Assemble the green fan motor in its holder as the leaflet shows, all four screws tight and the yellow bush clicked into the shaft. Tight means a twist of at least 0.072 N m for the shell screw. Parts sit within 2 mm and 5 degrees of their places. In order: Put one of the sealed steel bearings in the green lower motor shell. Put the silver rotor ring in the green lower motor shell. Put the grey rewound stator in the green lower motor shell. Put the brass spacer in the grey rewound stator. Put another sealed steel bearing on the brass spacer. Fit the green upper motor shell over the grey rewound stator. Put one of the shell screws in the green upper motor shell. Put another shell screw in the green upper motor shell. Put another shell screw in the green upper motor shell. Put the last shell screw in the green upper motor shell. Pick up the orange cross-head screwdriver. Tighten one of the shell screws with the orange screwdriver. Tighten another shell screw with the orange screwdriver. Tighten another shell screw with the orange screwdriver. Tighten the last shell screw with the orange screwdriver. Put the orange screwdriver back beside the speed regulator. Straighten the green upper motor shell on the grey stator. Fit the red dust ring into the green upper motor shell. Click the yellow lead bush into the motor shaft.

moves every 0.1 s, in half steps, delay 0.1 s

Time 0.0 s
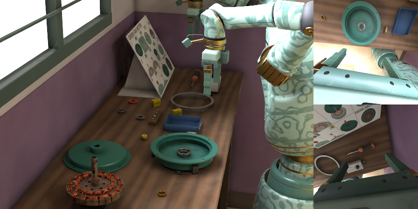C522 R545651834501600500533500594110e613619842 L545642635501600500534500594110e607577598

hold
R501490499 L501494499e482534463
R504474498e504480496 L503478500e487516464
R503456497501500501500e505464491 L503462497501500501500e507458501
R503452500e504456490 L506454500e519416530
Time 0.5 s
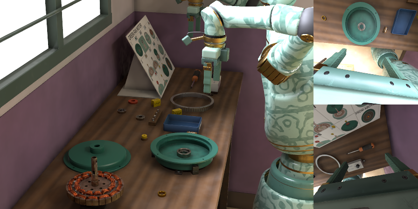C522 R545648834501600500533500594110e613617842 L545639634500600501534499594110e605580593

R503460503e502458489 L504456501e512416529
R499478501e500470492 L497472500e501440517
R496494499499500499500 L496490499500500500500e495470509
hold
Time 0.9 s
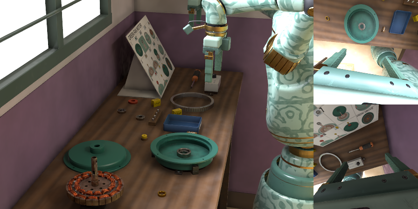C522 R545640834500600501533499594110e613609839 L545631634500600501534499594110e608564598

R499500501
hold
L501498499
hold
